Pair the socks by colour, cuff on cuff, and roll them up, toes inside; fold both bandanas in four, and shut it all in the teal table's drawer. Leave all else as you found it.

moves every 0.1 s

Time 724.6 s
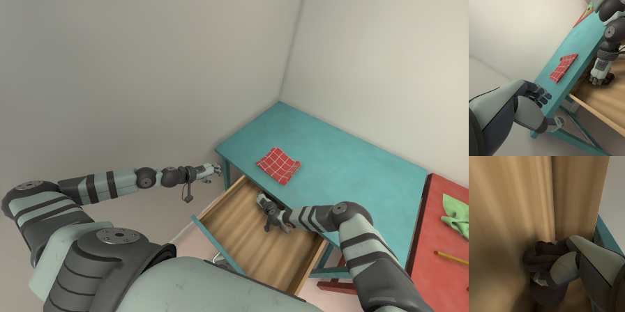C552 R542709332539582543427499568027t513517604i517557605m504557605r490552602e577608279 L477651338528594519423534446040t513487604i518434605m503434606r489434603e386588285 E518552

hold
hold
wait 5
R501500499
R503499497t500498501i500503501m500504500r500503501
R505499494t500489502i500514502m500514501r500517502
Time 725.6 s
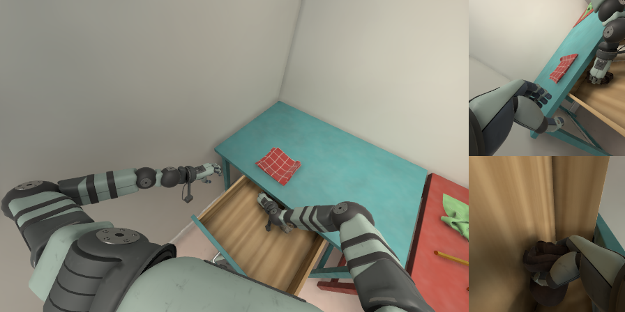C552 R543709332539582543427499568028t512517604i517558605m504557605r489553603e578608279 L477651338528594519423534446040t513487604i518434605m503434606r489434603e386588285 E518552

R507499494t500479501i500524501m500521501r500525501
R506499494t500479499i500521500m500524500r500528499
R504498496i500519497m500517499
Ri500508498r500511498
Ri500503499
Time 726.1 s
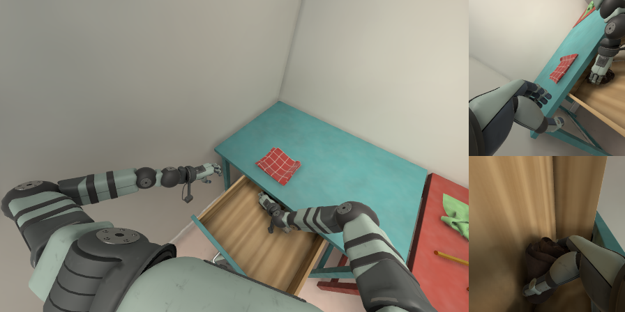C552 R545709330539582543427499568079t512494605i517586605m504584606r489584603e579607279 L476651338528594519423534446040t513487604i518434605m503434606r489434603e385588285 E518552

hold
R500500499
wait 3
R499498499t500499500i500501500m500502500r500502500
R498497499t500496499i500504499m500505500r500505500
R498497499t500492497i500507497m500508498r500508498
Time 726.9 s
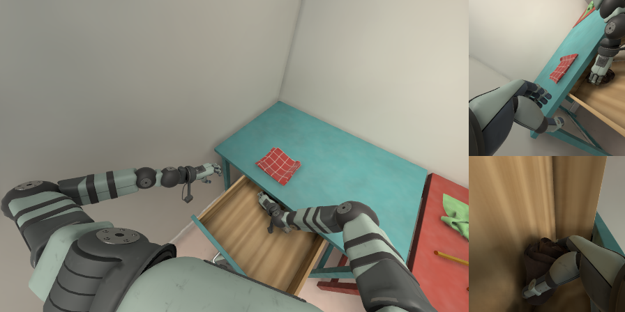C552 R545709330539582543427499568081t512492604i517587605m504586605r489587602e579607279 L476651338528594519423534446040t513487604i518434605m503434606r489434603e385588285 E518552

R498496497t500489495i500509495m500510495r500510495e503500499
R495489494t500489494i500511493m500511493r500511494
R491481490t500488492i500514491m500512492r500510493
R489477488t500489492i500513491m500512492r500511492
R489477488t500492493i500510492r500508494
